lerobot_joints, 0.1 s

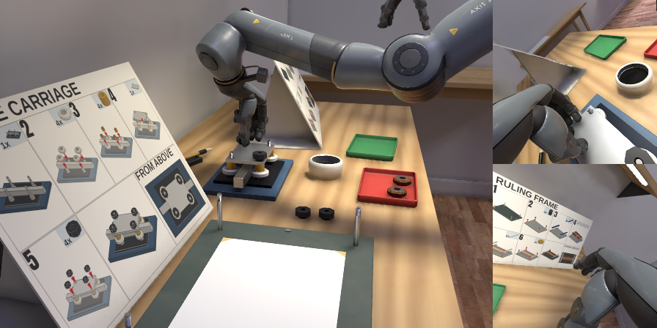R joints 38 52 -33 132 40 -98 62, 527 -142 294, 0 0 -100, 100 0 0, 96, tips 17 -13 122, 29 106 123, 6 107 125, -18 107 121. L joints 34 33 4 65 64 -94 -75, 608 361 83, 0 1 -100, -27 96 1, 29, tips 16 -23 123, 25 -66 124, 6 -72 125, -13 -40 66. Torso joints 702. Camera -92 1140 395, 64 -69 -34, -74 -68 0
{"right_j1.pos": 38.3, "right_j2.pos": 52.5, "right_j3.pos": -32.6, "right_j4.pos": 132.4, "right_j5.pos": 40.0, "right_j6.pos": -98.3, "right_j7.pos": 61.7, "right_grip.pos": 100, "right_thumb_x.pos": 16.8, "right_thumb_y.pos": -12.7, "right_thumb_z.pos": 121.9, "right_index_x.pos": 29.1, "right_index_y.pos": 106.0, "right_index_z.pos": 123.5, "right_middle_x.pos": 5.6, "right_middle_y.pos": 107.0, "right_middle_z.pos": 124.6, "right_ring_x.pos": -18.0, "right_ring_y.pos": 106.8, "right_ring_z.pos": 121.1, "left_j1.pos": 33.5, "left_j2.pos": 32.6, "left_j3.pos": 3.6, "left_j4.pos": 64.9, "left_j5.pos": 64.1, "left_j6.pos": -94.3, "left_j7.pos": -75.3, "left_grip.pos": 31, "left_thumb_x.pos": 16.4, "left_thumb_y.pos": -23.0, "left_thumb_z.pos": 123.4, "left_index_x.pos": 25.3, "left_index_y.pos": -66.1, "left_index_z.pos": 123.7, "left_middle_x.pos": 5.6, "left_middle_y.pos": -71.7, "left_middle_z.pos": 124.7, "left_ring_x.pos": -13.1, "left_ring_y.pos": -40.5, "left_ring_z.pos": 66.4, "t1.pos": 702.4}

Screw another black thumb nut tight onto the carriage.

{"right_j1.pos": 38.2, "right_j2.pos": 52.6, "right_j3.pos": -32.5, "right_j4.pos": 132.7, "right_j5.pos": 40.0, "right_j6.pos": -98.4, "right_j7.pos": 61.7, "right_grip.pos": 100, "right_thumb_x.pos": 16.8, "right_thumb_y.pos": -12.7, "right_thumb_z.pos": 121.9, "right_index_x.pos": 29.1, "right_index_y.pos": 105.9, "right_index_z.pos": 123.5, "right_middle_x.pos": 5.6, "right_middle_y.pos": 107.0, "right_middle_z.pos": 124.6, "right_ring_x.pos": -18.0, "right_ring_y.pos": 106.8, "right_ring_z.pos": 121.1, "left_j1.pos": 29.6, "left_j2.pos": 29.9, "left_j3.pos": 5.8, "left_j4.pos": 71.8, "left_j5.pos": 56.0, "left_j6.pos": -84.9, "left_j7.pos": -55.8, "left_grip.pos": 30, "left_thumb_x.pos": 16.5, "left_thumb_y.pos": -23.0, "left_thumb_z.pos": 123.4, "left_index_x.pos": 25.2, "left_index_y.pos": -70.1, "left_index_z.pos": 124.6, "left_middle_x.pos": 5.6, "left_middle_y.pos": -67.0, "left_middle_z.pos": 124.0, "left_ring_x.pos": -13.2, "left_ring_y.pos": -40.4, "left_ring_z.pos": 65.6, "t1.pos": 702.3}
